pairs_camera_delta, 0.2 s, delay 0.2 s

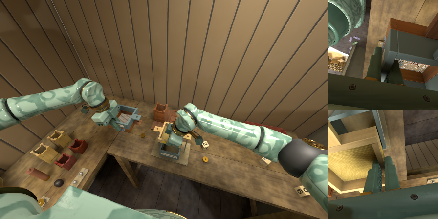R 24 149 569, -29 60 74, -29 69 -67, 7. L -214 83 580, 30 73 61, 28 -68 68, 8. Base. Camera 1535, 0 -71 -71

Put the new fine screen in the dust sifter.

R: position x=+0 y=+3 z=+3 rotation rx=+0.1 ry=+0.0 rz=+0.0 grip=-7 | L: position x=+0 y=+0 z=+0 rotation rx=+0.1 ry=+0.1 rz=+0.0 grip=-7 | base forward=+0 left=+0 turn_left=+0.0
